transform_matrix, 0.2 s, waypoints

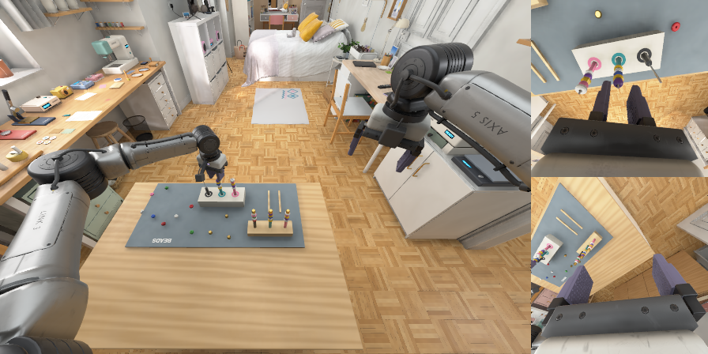R 624 -13 431, 0 0 -100, 0 -100 0, 94. L 529 461 175, 0 0 -100, -20 98 0, 28. Base. Camera 227 41 703, 56 35 -75, 53 -85 0
right matrix: 1.000 0.000 0.000 0.624 0.000 -1.000 0.000 -0.013 0.000 0.000 -1.000 0.431; gripper: 0.094
left matrix: -0.980 -0.199 -0.001 0.529 -0.199 0.980 0.001 0.461 0.000 0.001 -1.000 0.175; gripper: 0.028
base: 0.000 0.000 0.000

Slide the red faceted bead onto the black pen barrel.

right matrix: 1.000 0.000 0.000 0.624 0.000 -1.000 0.000 -0.013 0.000 0.000 -1.000 0.430
left matrix: -0.993 -0.114 -0.001 0.466 -0.114 0.993 0.000 0.495 0.001 0.000 -1.000 0.185
